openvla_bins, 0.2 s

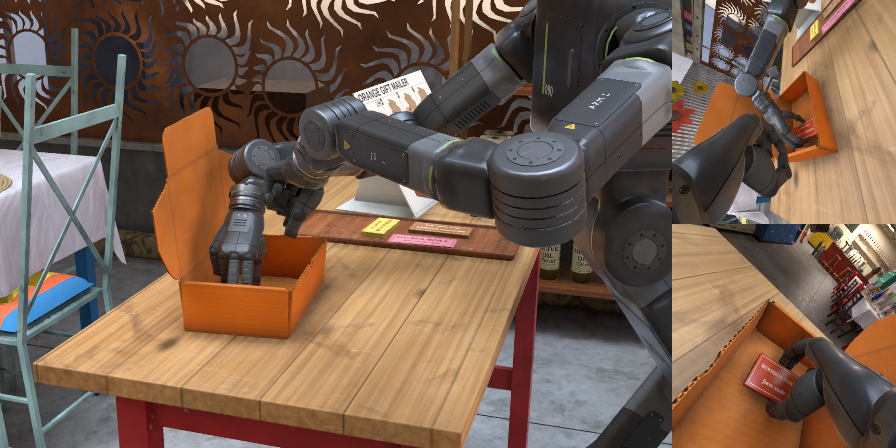R -141 117 1483, 0 96 28, -19 27 -94, 59, tips 15 9 125, 24 82 125, 7 82 126, -10 43 56, -22 42 51. L -71 18 1319, -35 89 30, 16 37 -92, 0, tips 16 -41 106, 20 -50 107, 6 -45 63, -10 -43 56, -22 -42 51. Base. Camera 574, 0 -96 -29

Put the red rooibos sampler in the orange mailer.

128 128 128 128 128 128 187 128 125 128 128 134 128 128 134 128 128 126 131 129 126 131 128 128 128 128 128 128 0 128 128 128 128 128 128 128 128 128 128 128 128 128 128 128 128 128 128
